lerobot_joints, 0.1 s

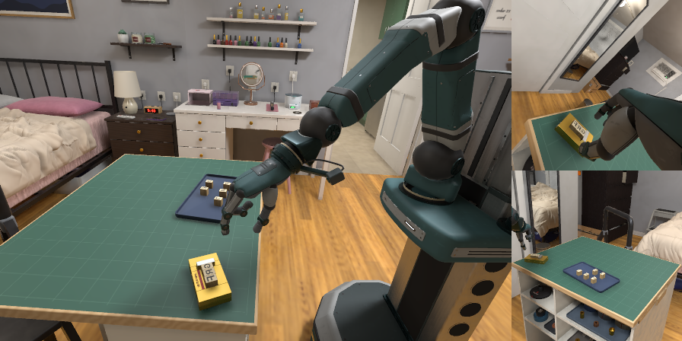R joints -24 15 114 0 -1, 588 246 125, 23 9 -97, 88 40 24, 33, tips 15 14 124, 15 79 125, 6 43 75. Torso joints 472. Camera 593 644 428, -5 -91 -42, -100 4 4
{"j1.pos": -23.5, "j2.pos": 15.0, "j3.pos": 114.1, "j4.pos": -0.2, "j5.pos": -0.8, "grip.pos": 34, "thumb_x.pos": 14.6, "thumb_y.pos": 13.7, "thumb_z.pos": 124.0, "index_x.pos": 15.0, "index_y.pos": 79.4, "index_z.pos": 125.4, "middle_x.pos": 6.5, "middle_y.pos": 43.3, "middle_z.pos": 74.5, "t1.pos": 472.4}

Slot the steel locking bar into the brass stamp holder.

{"j1.pos": -24.0, "j2.pos": 13.7, "j3.pos": 115.8, "j4.pos": -1.6, "j5.pos": -0.7, "grip.pos": 34, "thumb_x.pos": 14.6, "thumb_y.pos": 13.8, "thumb_z.pos": 124.0, "index_x.pos": 15.0, "index_y.pos": 79.4, "index_z.pos": 125.4, "middle_x.pos": 6.5, "middle_y.pos": 43.3, "middle_z.pos": 73.8, "t1.pos": 472.4}
